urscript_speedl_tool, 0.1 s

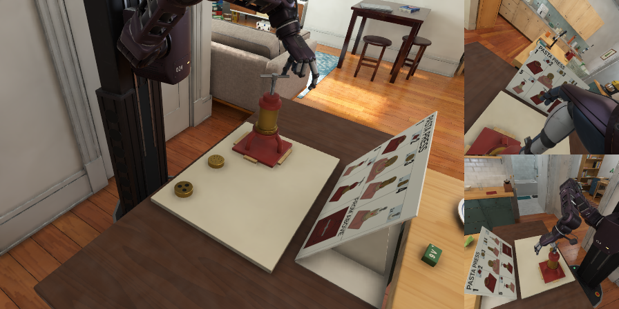R 208 337 784, 0 100 0, 71 0 -70, 81, tips 12 -10 103, 20 84 105, 5 83 105, -8 34 56, -18 33 50. Base. Camera 1449, 5 61 79, 100 -7 0

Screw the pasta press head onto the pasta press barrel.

speedl(in_tool([-0.143, 0.008, 0.001, 0.00, 0.00, 0.00]), a=5)
rq_move(12)
set_thumb([0.005, 0.014, 0.006])
set_index([0.000, 0.000, 0.000])
set_middle([0.000, 0.000, 0.000])
set_ring([0.000, 0.000, 0.000])
set_little([0.000, 0.000, 0.000])
set_base([0.000, 0.000, 0.00])
